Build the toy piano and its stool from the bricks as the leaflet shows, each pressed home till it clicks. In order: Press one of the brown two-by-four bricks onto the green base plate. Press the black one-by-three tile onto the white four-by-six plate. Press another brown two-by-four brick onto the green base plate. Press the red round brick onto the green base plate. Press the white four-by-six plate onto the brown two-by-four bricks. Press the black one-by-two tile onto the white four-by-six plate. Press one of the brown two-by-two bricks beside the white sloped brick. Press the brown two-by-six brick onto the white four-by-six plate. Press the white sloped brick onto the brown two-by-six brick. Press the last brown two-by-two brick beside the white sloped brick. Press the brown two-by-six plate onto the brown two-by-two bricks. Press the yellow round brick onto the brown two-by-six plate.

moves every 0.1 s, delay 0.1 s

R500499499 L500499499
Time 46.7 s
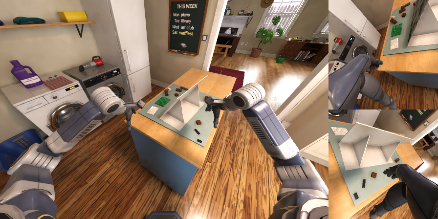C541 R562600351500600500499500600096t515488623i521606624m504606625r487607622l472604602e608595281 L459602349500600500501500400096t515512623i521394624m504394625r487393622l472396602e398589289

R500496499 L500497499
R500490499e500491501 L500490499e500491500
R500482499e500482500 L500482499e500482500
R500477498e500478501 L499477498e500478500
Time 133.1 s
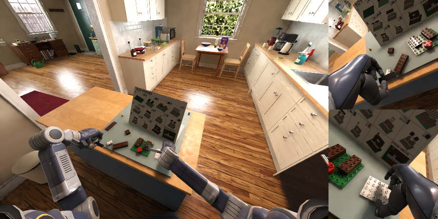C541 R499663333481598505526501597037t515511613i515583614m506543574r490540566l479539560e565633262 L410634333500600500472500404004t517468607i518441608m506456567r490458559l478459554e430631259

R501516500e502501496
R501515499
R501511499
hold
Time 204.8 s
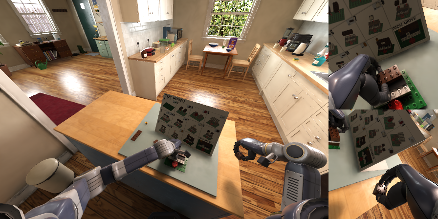C541 R598634318500600500469500595025t514526624i523566626m506566625r490543556l478542551e588627235 L522660333519598493463500407016t516475607i517433608m506456565r490458558l478459553e430621283

Lt500503500i500498500m500500501
Lt500504500i500496500m500500501
Lt500504500i500496500
Li500496500
Lt500501500m500501504r500500503l500501502
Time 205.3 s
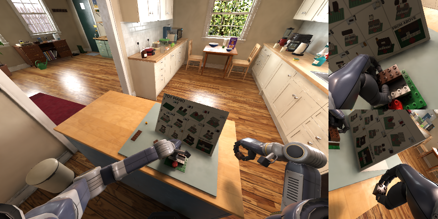C541 R598634317500600500469500595025t514526624i523566626m506566625r490543556l478542551e588627235 L522660333518598493463500407022t516479606i517428608m506456565r490458558l478459553e430621283

L499498499i499499500m500500506r500500504l500501504
L499494499m500500506r500501503
L499490499t501496500i500504500m500500505r500502506l501501505
L499488499t501495500i501505500
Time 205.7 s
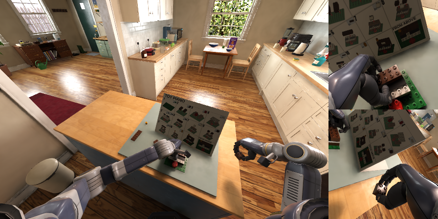C541 R598634317500600500469500595025t514526624i523566626m506566625r490543556l478542551e588627235 L523659333519598493463500407024t516480606i517427608m506456571r490458561l478460556e430621283

L499489499i501505500m500500502
L499493498t500497500i500505500m500500501
L498498498i500505500
L498501499t500498500
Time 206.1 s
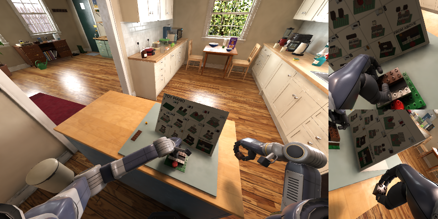C541 R598634317500600500469500595025t514526624i523566626m506566625r490543556l478542551e588627235 L522655333519598493463500407015t517475607i517433608m506456574r490460566l479461560e430620284

Lt500497500
L499501499t500497500
L499502499t500499499i500502499
L499503499t501494497i502508497m500500498r500500498l500499498
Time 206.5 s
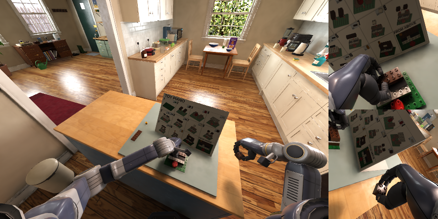C541 R598634317500600500469500595025t514526624i523566626m506566625r490543556l478542551e588627235 L522656333519598493463500407010t517471607i518436608m506456574r490460566l479461560e430620283

L499503499t500499499i500502499m499500500r499500500l500500499
L499507499t501494498i501505498m500500498r500500498l500500498e499499501
L499510499t500501502i499495503m500500501r500500501l500500501
L498513498i498494504
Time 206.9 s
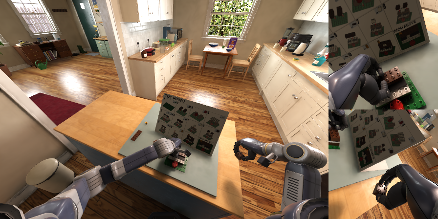C541 R598634318500600500469500595025t514526624i523566626m506566625r490543556l478542551e588627235 L522657333519598493463501407003t518467604i519441604m506457573r490460565l479461558e430620284

L498516498t500503504i498492505
L498520498t499505504
L498521498t499506505i497492506
L498521498t499506506i497491507
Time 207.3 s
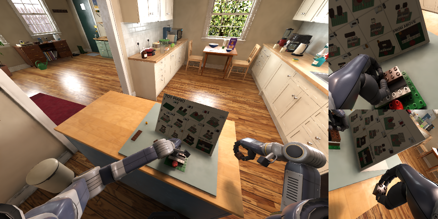C541 R598634318500600500469500595025t514526624i523566626m506566625r490543556l478542551e588627237 L523659334521598494463503407003t518467603i519440603m506457574r490460566l478461560e430621284

Lt499506506i497490509
Lt500503504i499495505
Lt500499502i499500503m500500497r500500498l500500498
Lt500495501i500503502r500500497l501500497
Lm500500497
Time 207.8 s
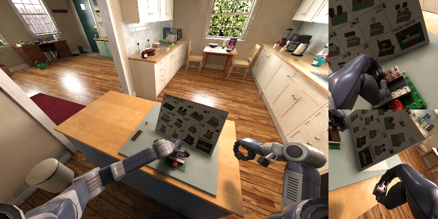C541 R598634318500600500469500595025t514526624i523566626m506566625r490543556l478542551e588627237 L523659334521598495462503407003t518466602i519440602m506456572r490460565l478461559e430621283

L498518499m500500497r500500497l501499497
L498509499t499498502i499502503m500500497r500500497
L498497499t499500503l500500498
L497486499t499503503i499499503m500501500r499500500l501500500
